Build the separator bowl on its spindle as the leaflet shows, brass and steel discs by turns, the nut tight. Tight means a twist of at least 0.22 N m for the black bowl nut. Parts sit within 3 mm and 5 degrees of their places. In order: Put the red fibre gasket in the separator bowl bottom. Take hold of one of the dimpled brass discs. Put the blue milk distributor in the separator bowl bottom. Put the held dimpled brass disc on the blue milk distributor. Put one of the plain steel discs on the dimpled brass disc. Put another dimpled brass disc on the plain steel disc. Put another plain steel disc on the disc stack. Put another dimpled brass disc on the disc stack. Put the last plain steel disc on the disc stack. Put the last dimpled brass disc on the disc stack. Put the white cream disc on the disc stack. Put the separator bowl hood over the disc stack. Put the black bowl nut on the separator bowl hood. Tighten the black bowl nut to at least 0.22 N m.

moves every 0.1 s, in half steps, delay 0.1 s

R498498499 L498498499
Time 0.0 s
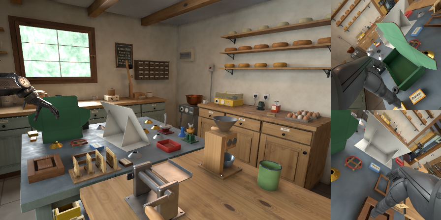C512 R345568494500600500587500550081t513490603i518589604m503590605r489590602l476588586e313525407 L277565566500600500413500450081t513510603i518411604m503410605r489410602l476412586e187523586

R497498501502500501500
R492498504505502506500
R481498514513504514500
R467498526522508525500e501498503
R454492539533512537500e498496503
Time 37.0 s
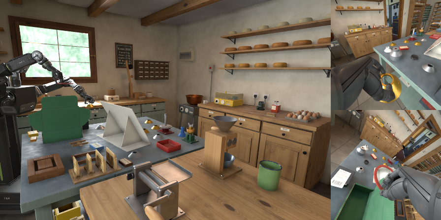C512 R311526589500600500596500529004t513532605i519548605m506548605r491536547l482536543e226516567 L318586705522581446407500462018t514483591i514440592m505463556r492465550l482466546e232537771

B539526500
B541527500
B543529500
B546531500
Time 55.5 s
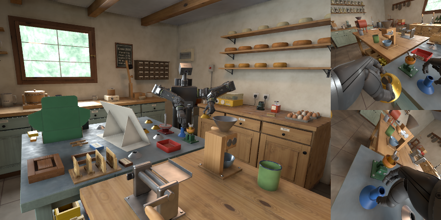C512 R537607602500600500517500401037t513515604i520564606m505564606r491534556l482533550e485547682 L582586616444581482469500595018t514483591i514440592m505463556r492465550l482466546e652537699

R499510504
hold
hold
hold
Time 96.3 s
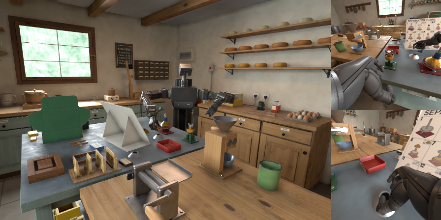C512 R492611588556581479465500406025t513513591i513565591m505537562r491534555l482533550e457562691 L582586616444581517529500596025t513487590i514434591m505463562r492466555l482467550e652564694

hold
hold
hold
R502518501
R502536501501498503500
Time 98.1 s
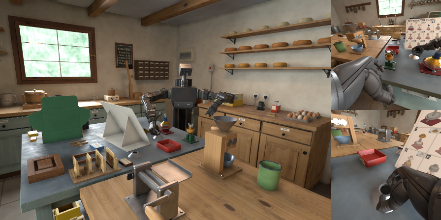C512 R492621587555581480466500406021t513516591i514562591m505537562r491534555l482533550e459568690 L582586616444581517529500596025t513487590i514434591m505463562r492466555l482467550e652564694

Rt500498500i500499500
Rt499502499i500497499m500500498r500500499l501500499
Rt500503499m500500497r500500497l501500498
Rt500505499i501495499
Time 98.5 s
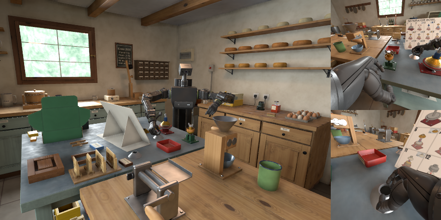C512 R492621587555581480466500406020t514516591i514559591m505537562r491534555l482533550e459568690 L582586616444581517529500596025t513487590i514434591m505463562r492466555l482467550e652564694

Ri501494498m500500497l501500498
Rr500500498l501500498
Rm500500497r500500498
Rr500500498l500500498
hold
R501498503t500505498m500500498r500500498l500500498
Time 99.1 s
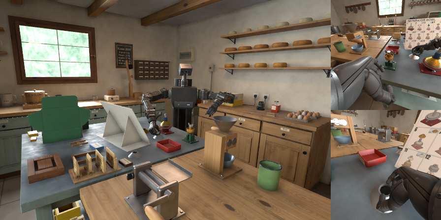C512 R492621587555581480466500406019t514517591i514560592m505537556r492534551l482533546e459568690 L582586616444581517529500596025t513487590i514434591m505463562r492466555l482467550e652564694

R501488503
R501476503
R501462503498498499500t500504498m500501498r500501498l500501499
R501450506498492499500t499502499i500496499m500501499r500501499 L499498504
R503428509500486500500m500500501r500502500l500501500e493476503
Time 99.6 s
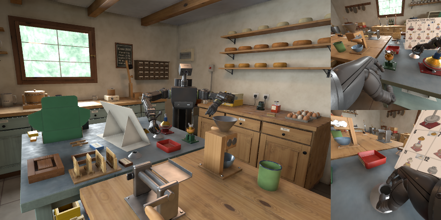C512 R492618587555581480466500406019t514517591i514560592m505537554r492534549l482533544e459567690 L582586616444581517529500596025t513487590i514434591m505463562r492466555l482467550e652564694

R506406516500480500500r500501502l500500501e488468506
R507386522500476500500m500499502l500500502e487460508
R508378527500472500500e489460509
R512376532500470500500t500502499i501495498e493460507
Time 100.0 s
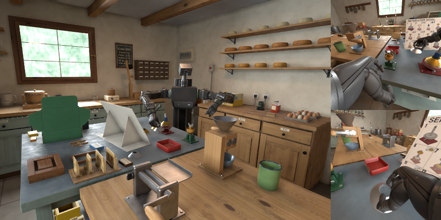C512 R493603589557581486476500403019t514517591i514560592m505537555r492535550l482534545e456561692 L582586616444581517529500596025t513487590i514434591m505463562r492466555l482467550e653564694

R514380539500470500500t500503499i501494498e491460513
R521396558500472500500m500501499r500500499l500500499
R527416577501472498500t500504499i501494498r500500498l500501498
R532448595501472498500t500504498m500501498
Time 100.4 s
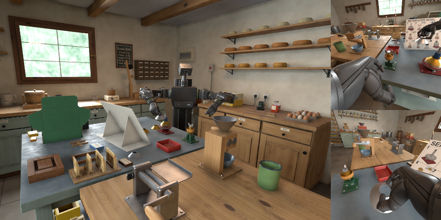C512 R495585595558581494491500400018t514517591i514559592m505537556r492535550l482534546e453553694 L582586616444581517529500596025t513487590i514434591m505463562r492466555l482467550e653564694

R537476605501472498500m500500498r500501498
R538504611500472500500l500500499e448502547
R537518605501474498500
R525518573503482499500
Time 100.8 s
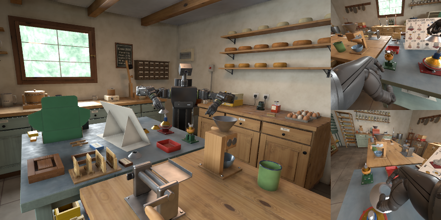C512 R502577613558581505509499400019t514517591i514559592m505537554r492536548l482535544e443552703 L582586616444581517529500596025t513487590i514434591m505463562r492466555l482467550e652564694

R514510539503490499500
R505502513
Rt500502499i501495498
Rt500501499i501496499m500500501r500499501l501500501
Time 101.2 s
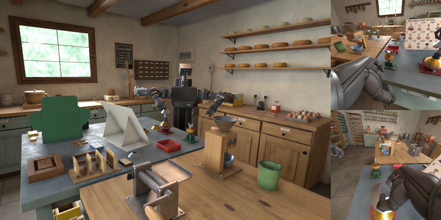C512 R505579622558581510517500401019t514517591i514560592m505537553r492536548l481535543e439552707 L582586616444581517529500596025t513487590i514434591m505463562r492466555l482467550e652564694

R501504503m500500502r500499502l501499502
R501526503m500500503
R502552501r500500502
R502572501
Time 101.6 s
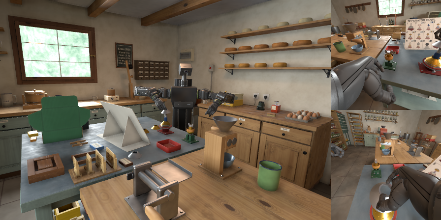C512 R505580623558581510517500401019t514517591i515559592m505537555r492535549l482534545e439553707 L582586616444581517529500596025t513487590i514434591m505463562r492466555l482467550e652564694

R501580503
R499572504e501528496
R499560504e501520498
R501550503e502518497 Le497496498
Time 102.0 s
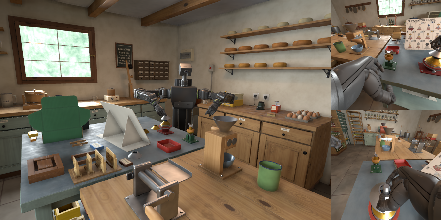C512 R505592622558581510517500401019t514517591i515559592m505537556r492535550l482534545e439558707 L582586616444581517529500596025t513487590i514434591m505463562r492466555l482467550e652564694

R501542503e503516495
R499528502
R501516503
hold
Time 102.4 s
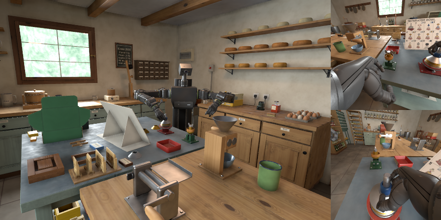C512 R505602623558581510517500401019t514517591i515559592m505537556r492535550l482534545e439561707 L582586616444581517529500596025t513487590i514434591m505463562r492466555l482467550e653563694

Rt499503499i500495498
Rr499500499
Rt500502499i500496498r500500499
Rt500501500i500499500r500500499
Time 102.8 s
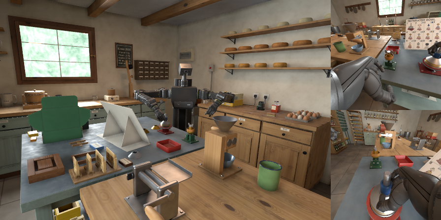C512 R505602622558581510517500401019t514517591i514559592m505537556r492535550l482534545e439561707 L582586616444581517529500596025t513487590i514434591m505463562r492466555l482467550e653563694

Rt500499500i500501500r500500501
Rr500500501
Rt500497499i501503500
Rt499497500i500503500
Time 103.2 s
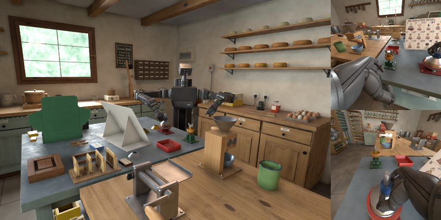C512 R505602622558581510517500401020t514516591i514560592m505537556r492535550l482534545e439561707 L582586616444581517529500596025t513487590i514434591m505463562r492466555l482467550e653563694

Rt500497500i500504500
hold
R501492503
R501462503
R502426501
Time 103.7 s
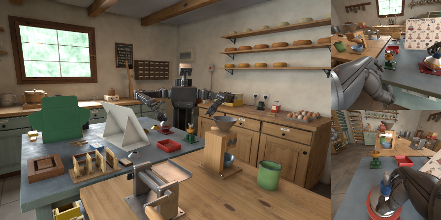C512 R505602622558581510517500401026t514513591i514564592m505537556r492535550l482534545e439561707 L582586616444581517529500596025t513487590i514434591m505463562r492466555l482467550e653563694

R502400501
R496396502t499500500i499501500m500500502r500500502l500500501
R470430501m500499504l500500502
R440474500t499501500m500499504l500500503e489498512
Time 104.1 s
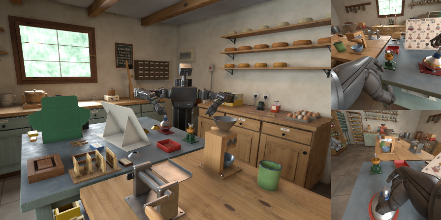C512 R505588622558581510517500401026t514513591i514565592m505537557r492535551l482534545e439556707 L582586616444581517529500596025t513487590i514434591m505463562r492466555l482467550e653563694

R415522497m500500504r500500502e483518517
R404552495e482530519
R401570495l500500501e484536520
R400576497r500499501l500500501e485538514
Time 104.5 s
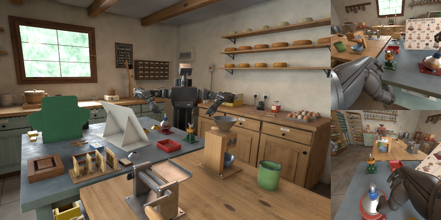C512 R492588622558581510517500401025t513514591i513565592m505537562r492535553l482534548e436558710 L582586616444581517529500596025t513487590i514434591m505463562r492466555l482467550e653563694

R400576497500500500500e492536512
R400574497
R401574495r500499501
R407572497l500499501
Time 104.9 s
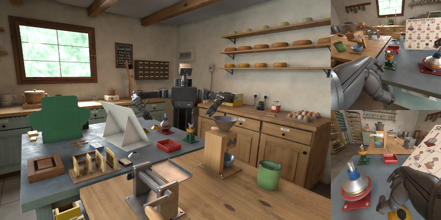C512 R474601621558581510517500402025t513514591i513565592m505537562r492534554l482534549e434564713 L582586616444581517529500596025t513487590i514434591m505463562r492466555l482467550e653563694

R436550497
R468524500
hold
hold
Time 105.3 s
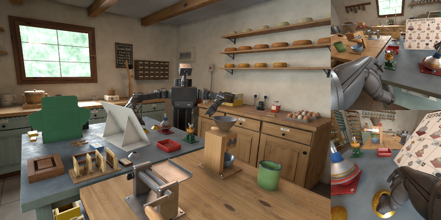C512 R462611620558581510517500402025t513514591i513565592m505537562r492533555l482533550e435569712 L582586616444581517529500596025t513487590i514434591m505463562r492466555l482467550e653563694

hold
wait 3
R503500502
hold
hold
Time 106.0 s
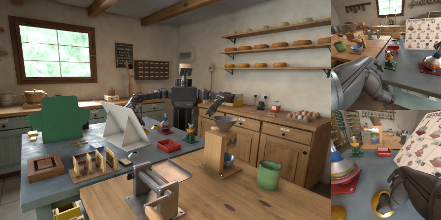C512 R462611620558581510517500401025t513514591i513565592m505537562r492533555l482533550e435569712 L582586616444581517529500596025t513487590i514434591m505463562r492466555l482467550e653563694

R502498501
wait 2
R501524503
R503548502
R503554502
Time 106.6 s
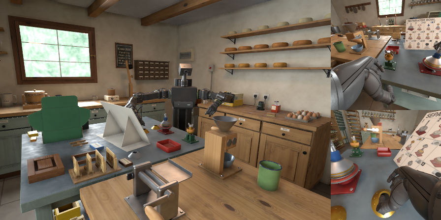C512 R462612620558581510517500401025t513514591i513565592m505537562r492533555l482533550e435570712 L582586616444581517529500596025t513487590i514434591m505463562r492466555l482467550e653563694

R502542501
R501524503
hold
hold
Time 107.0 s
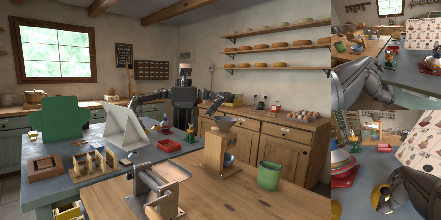C512 R462620620558581510517500401025t513514591i513565592m505537562r492533555l482533550e436574711 L582586616444581517529500596025t513487590i514434591m505463562r492466555l482467550e653563694

hold
Rt500502500i500497500
Rt501505500i501495500
Ri501495500
Ri501495500
